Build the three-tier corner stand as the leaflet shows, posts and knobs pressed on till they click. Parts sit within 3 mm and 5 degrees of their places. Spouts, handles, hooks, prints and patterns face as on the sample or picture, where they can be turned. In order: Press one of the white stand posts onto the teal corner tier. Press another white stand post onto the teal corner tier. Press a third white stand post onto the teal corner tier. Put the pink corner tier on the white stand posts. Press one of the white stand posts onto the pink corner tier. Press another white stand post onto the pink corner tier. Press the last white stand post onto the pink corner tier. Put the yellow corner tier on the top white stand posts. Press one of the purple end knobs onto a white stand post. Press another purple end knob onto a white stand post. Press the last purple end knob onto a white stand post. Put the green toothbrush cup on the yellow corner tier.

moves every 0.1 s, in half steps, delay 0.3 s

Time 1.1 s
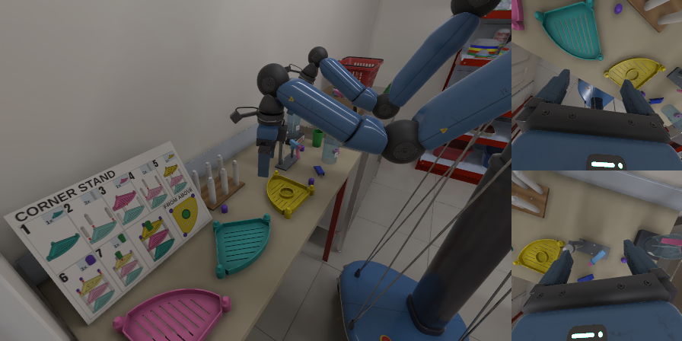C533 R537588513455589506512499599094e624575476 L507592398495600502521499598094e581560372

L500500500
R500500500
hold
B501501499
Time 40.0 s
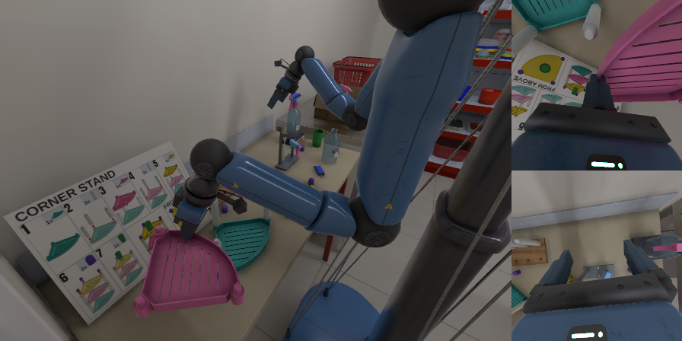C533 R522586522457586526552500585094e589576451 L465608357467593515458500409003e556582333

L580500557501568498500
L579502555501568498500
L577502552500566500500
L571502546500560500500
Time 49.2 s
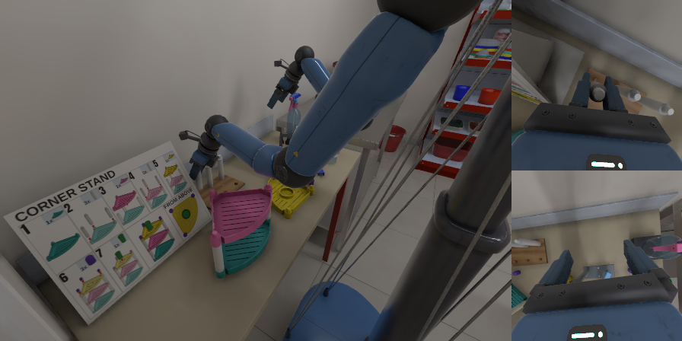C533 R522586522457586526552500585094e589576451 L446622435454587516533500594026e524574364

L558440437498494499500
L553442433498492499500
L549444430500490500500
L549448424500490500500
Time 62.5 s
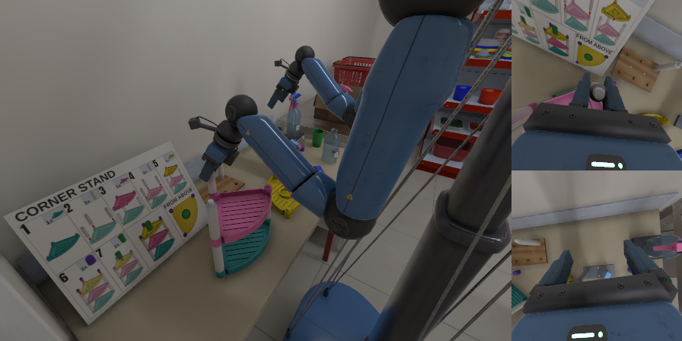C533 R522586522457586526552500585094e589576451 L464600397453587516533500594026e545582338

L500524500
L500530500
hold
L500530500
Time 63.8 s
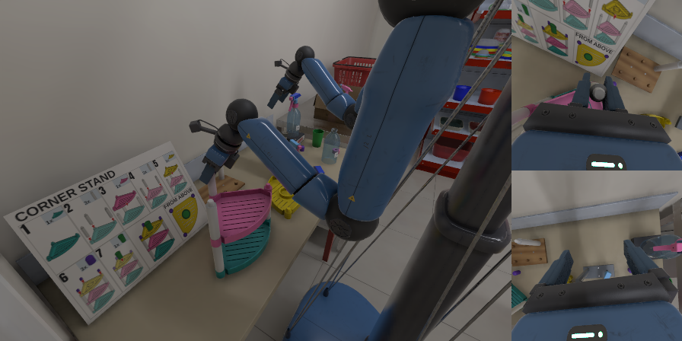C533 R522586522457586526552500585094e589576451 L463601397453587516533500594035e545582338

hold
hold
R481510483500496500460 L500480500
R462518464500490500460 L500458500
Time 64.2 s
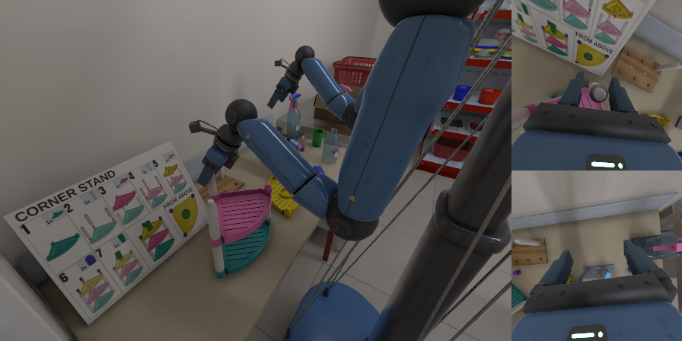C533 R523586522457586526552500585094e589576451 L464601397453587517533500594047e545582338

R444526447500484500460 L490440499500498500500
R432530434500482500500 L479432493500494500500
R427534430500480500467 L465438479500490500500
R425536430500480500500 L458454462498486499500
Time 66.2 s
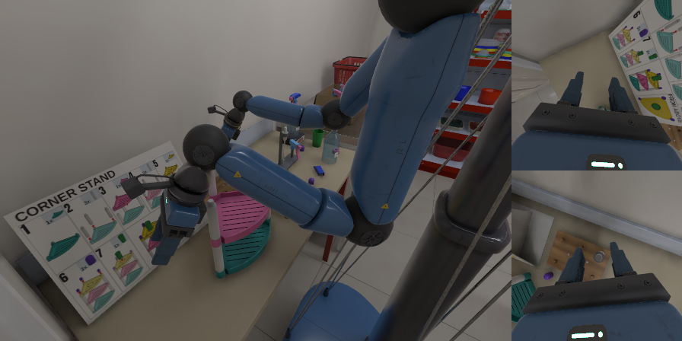C533 R459618467450587503506500600048e564569439 L453599324454587481461500592047e552582335

L503508486
hold
hold
hold
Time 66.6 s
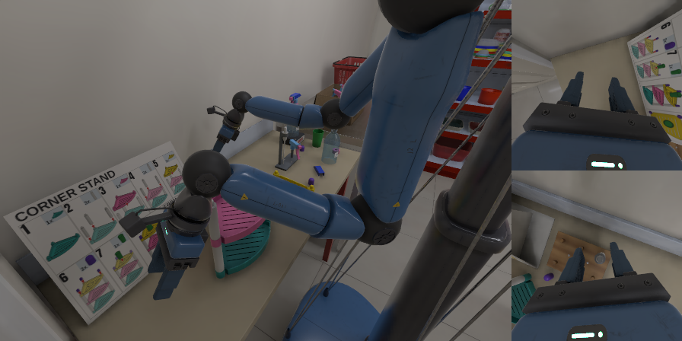C533 R459618468450587503506500600048e564569440 L454604316456587476452500588047e555582335

R502518501
R501540503
R501554503
R499556502
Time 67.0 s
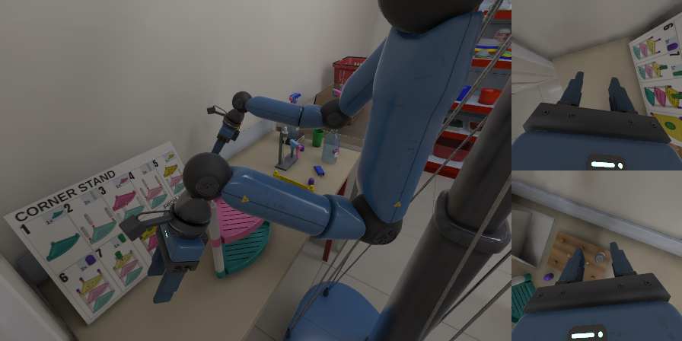C533 R459619468450587503506500600048e564569440 L454604315456586476452500588047e555582335

R500550500
R500540500502500501480
R503530499
R503522499500500500500
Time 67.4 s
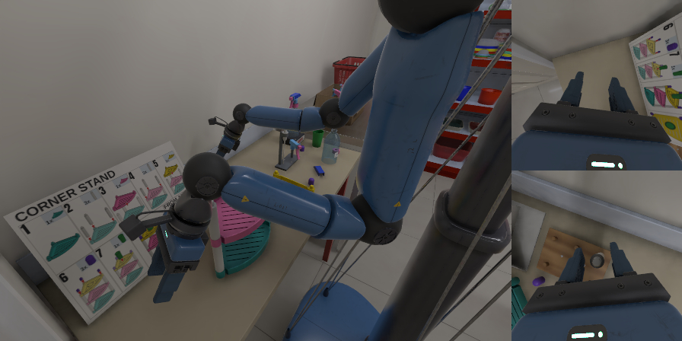C533 R459631468450587503506500600048e563568440 L454604315456586476452500588047e555582335

R500512500
R500504500
hold
R500500500500500500472
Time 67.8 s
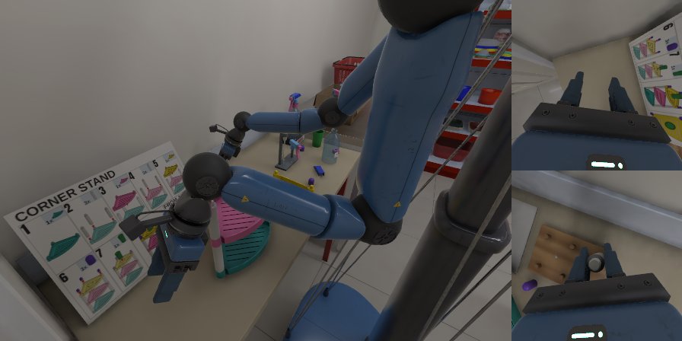C533 R459636468450587503506500600028e562568440 L454604315456586476452500588047e555582335

R500498500
hold
hold
hold
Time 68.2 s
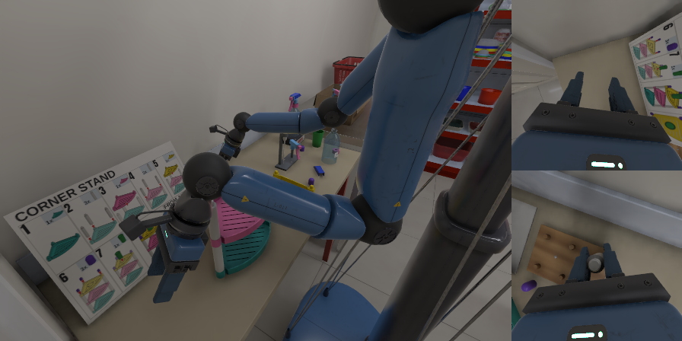C533 R459636468450587503506500600026e562568440 L454604315456586476452500588047e555582335

R500480500
R503460497
R513454486500496500500
R528454469500492500500
R544454452500490500500
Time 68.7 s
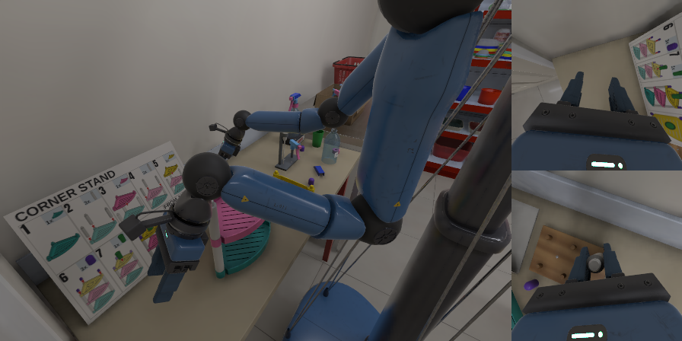C533 R459632468450587503507500600026e563568440 L454604315456587476452500588047e555582335

R558454437500488500500
R564454431500484500500
R564454431498482499500
R563456429498480499500
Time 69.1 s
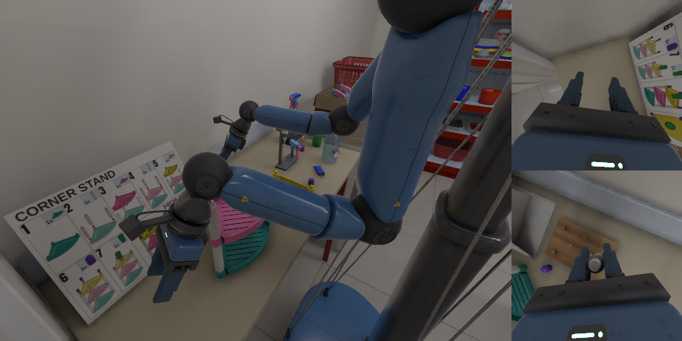C533 R468622458450586500499499600026e574575434 L454604315456587476452500588047e555582335

R563456429501480498500
R565458429501480498500
R565458429498478499500
R565458427498476499500
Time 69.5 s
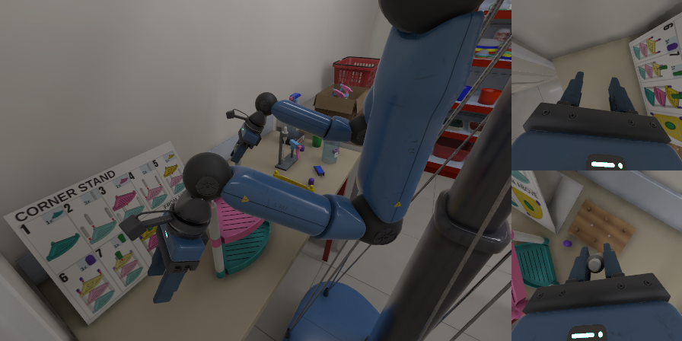C533 R483612443450587493485499599026e588580429 L454604315456586476452500588047e555582335

R565458427500476500500
R565458429500476500500
R562460430498476499500
R555464439498478499500
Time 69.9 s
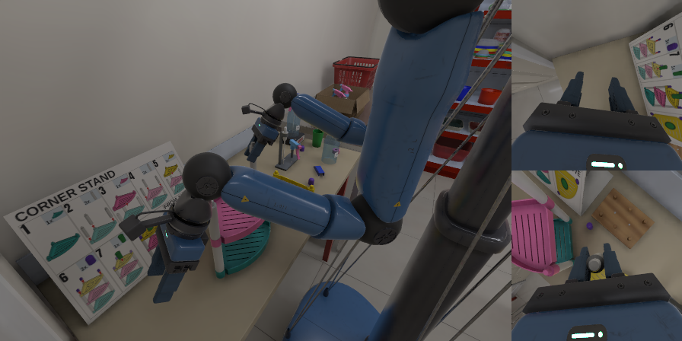C533 R499601425452587484467499594026e599582425 L454604315456586476452500588047e555582335

R547470449499480497500
R532480462499486497500
R519488477500492500500
R508494490500496500500
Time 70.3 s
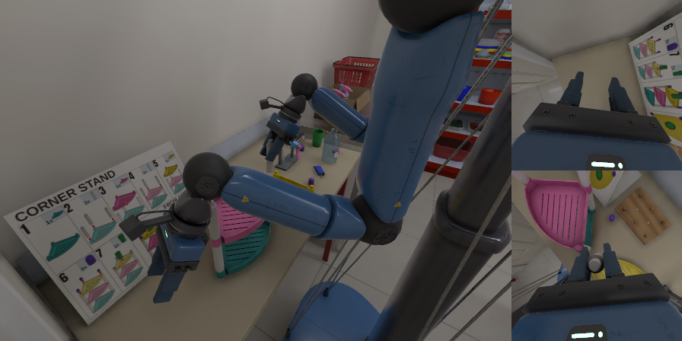C533 R510594414456587477454499589026e606582424 L454604315456586476452500588047e555582335

R503498497
R500500500
hold
hold
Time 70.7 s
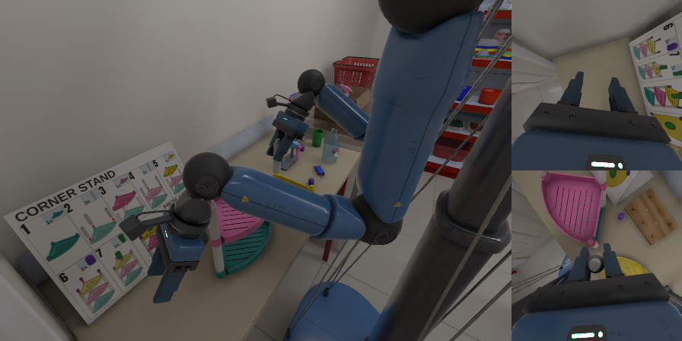C533 R513593411457587476451500587026e607582424 L454604315456586476452500588047e555582335

hold
R488502485
R478504471
R474508464
R474512464
R480512472
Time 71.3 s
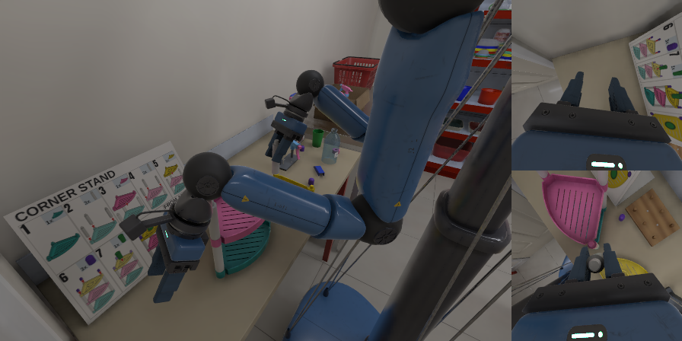C533 R510593408457587476451500587026e605582424 L454604315456586476452500588047e555582335

R489512482
R494510492499498502500
R499510497
R500514500
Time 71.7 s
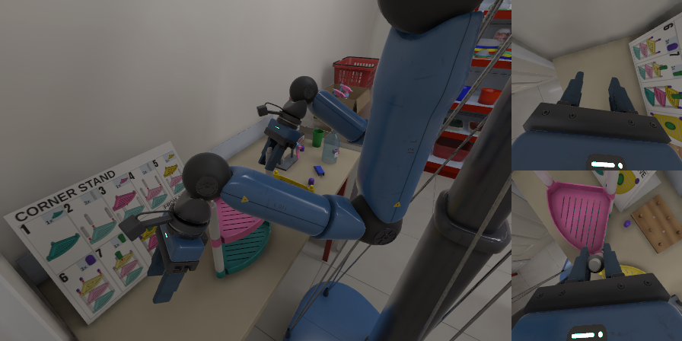C533 R506596402457587476451500587026e602582423 L454604315456587476452500588047e555582335

R500518500
R500518500
R500518500
R500518500
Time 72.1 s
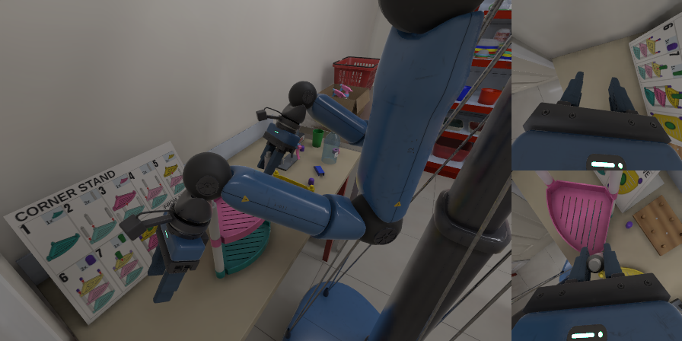C533 R506599401457587475450500586026e603582423 L454604315456586476452500588047e555582335

R502518501
R502524501
R500530500 L497500501
R499532502
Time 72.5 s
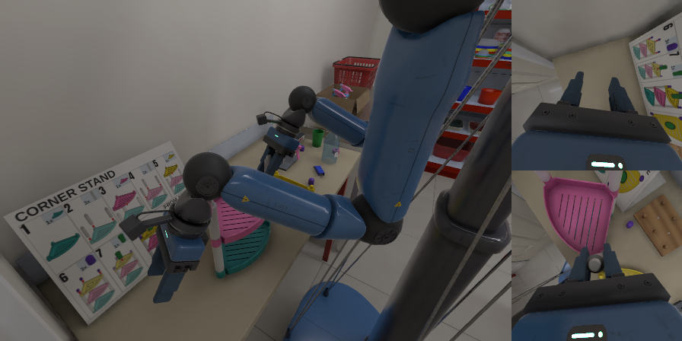C533 R506601401455586475450499587026e604582423 L455604315456586476452500588047e555582335

hold
hold
R502516501502500494510
R502506501502500494522
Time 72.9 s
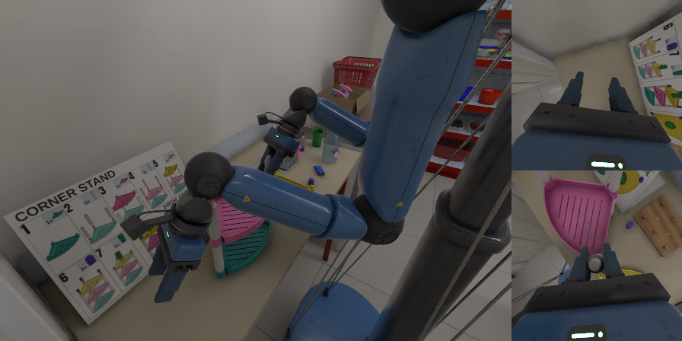C533 R505601401455585475450499587026e605582423 L455604315456586476452500588047e555582335

R500502500
hold
hold
hold
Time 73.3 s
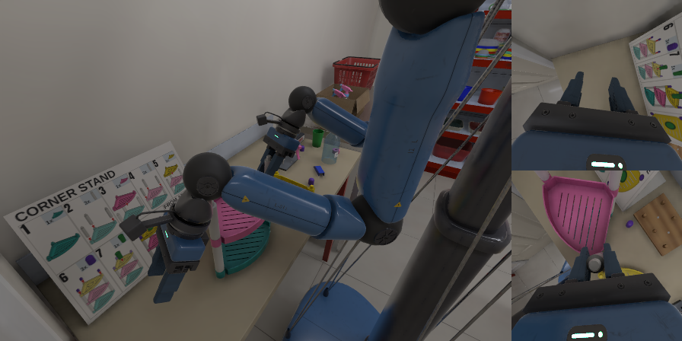C533 R506602401457587476450499587041e604582423 L454604315456587476452500588047e555582335

hold
hold
hold
R498480499
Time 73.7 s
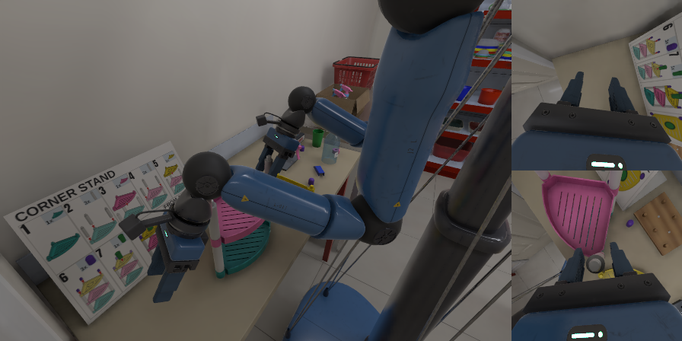C533 R506601401457587476450499587048e604582423 L454604315456586476452500588047e555582335

R500456500
R505436504500502500500
R510424508
R519428519500502500500
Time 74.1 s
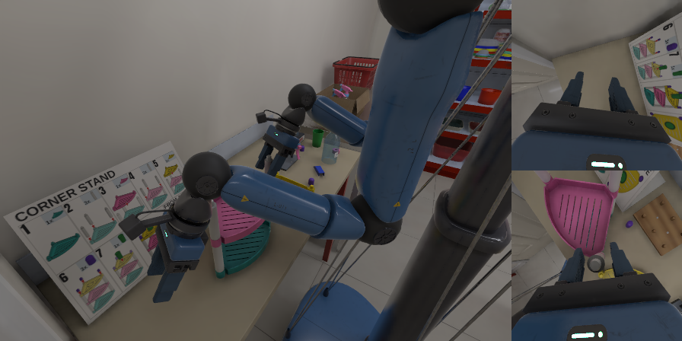C533 R506597401457587476450499587048e602582423 L454604316456586476452500588047e555582335

R528444535504502501488
R533476552513492505500
R535508563525478508500
R534536567537464510500
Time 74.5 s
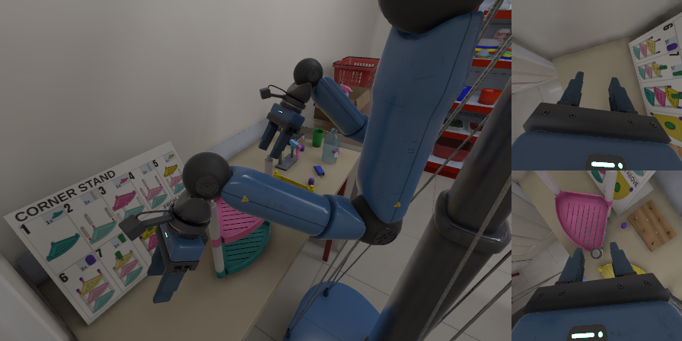C533 R510581407455587478451496587048e597582423 L454604315456587476452500588047e555582335

R529552563543456511500
R527556558544454509500
R523556555544452507500
R520556551546448503500
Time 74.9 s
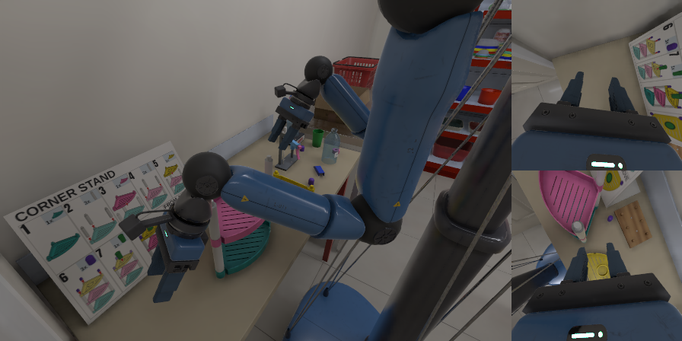C533 R517588420453588488433474569036e609582424 L454604316456586476452500588047e555582335

R519552549546448501500
R519552549545448499500
R520552547546448497500
R522554548545448492500
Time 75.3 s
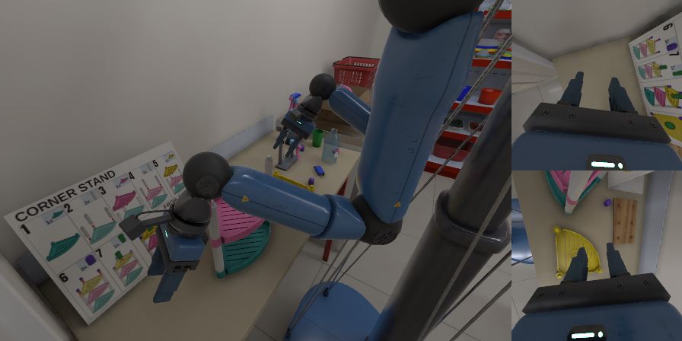C533 R521600432453588499415455527036e621581422 L454604315456587476452500588047e555582335

R522554548544450490500
R522556548544450488500
R523558550543450485500
R522560552542450483500
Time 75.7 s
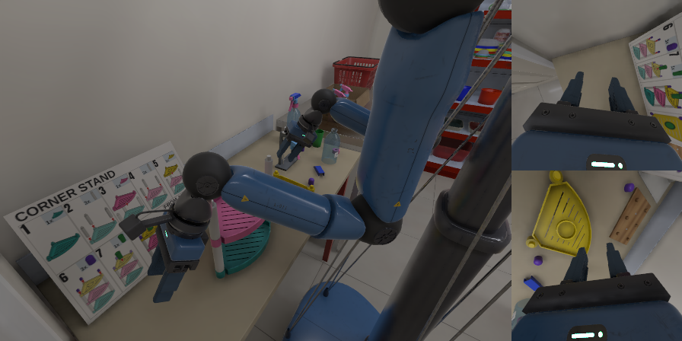C533 R526612442455589511412458476036e628580420 L454604315456586476452500588047e555582335

R524562553538454481500
R525560549534462482500
R521552543527470484500
R515538531517480489500
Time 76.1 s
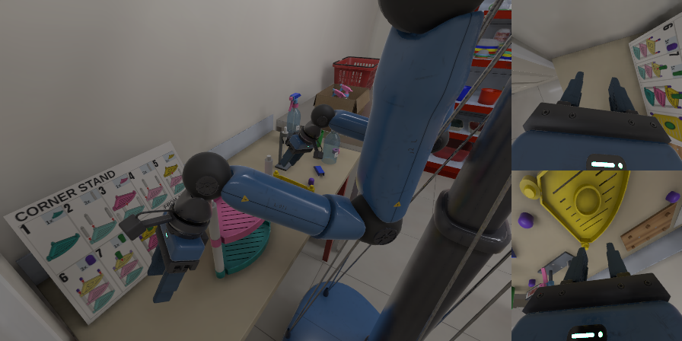C533 R531626454460589523425483436036e631579417 L454604315456586476452500588047e555582335

R508524520511490493500
R504510508
R502502501
hold
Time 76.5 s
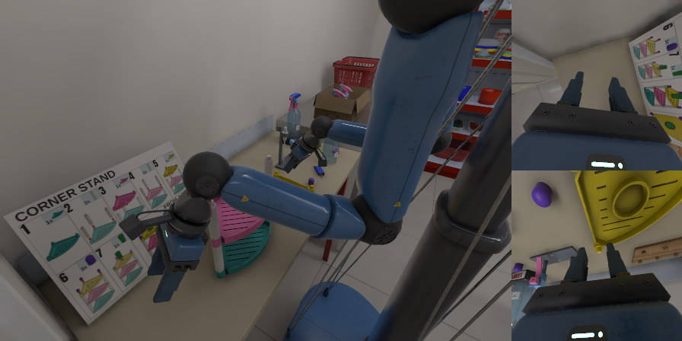C533 R534635461464588530437500423036e631579416 L454604315456586476452500588047e555582335

hold
hold
R499522502
R499544502
R501550503
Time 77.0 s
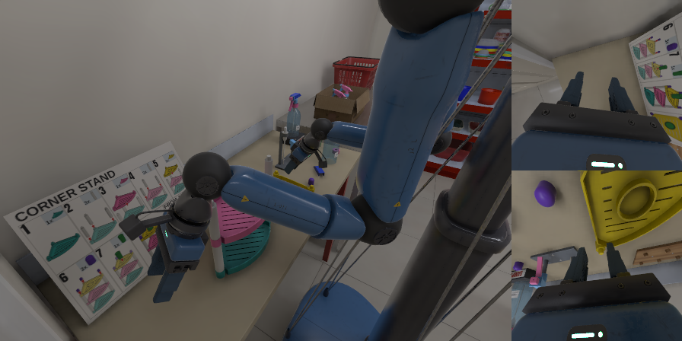C533 R535635461464588530437500423036e631579416 L454604315456586476452500588047e555582335

R502546501500500500478
R502538501
R500526500
R501514498
